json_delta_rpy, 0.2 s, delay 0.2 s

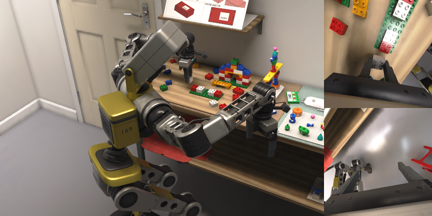R 292 -447 159, 0 0 -100, 0 -100 0, 110. L 392 240 66, 0 0 -100, -79 -62 0, 31. Base. Camera -455 -1324 1074, 34 76 -55, 89 -45 -8

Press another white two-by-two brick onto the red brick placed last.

{"left": {"position": {"x": 1.6, "y": -6.9, "z": -2.4}, "rotation": {"roll": -0.3, "pitch": -0.1, "yaw": -1.8}, "grip": 0.00}}
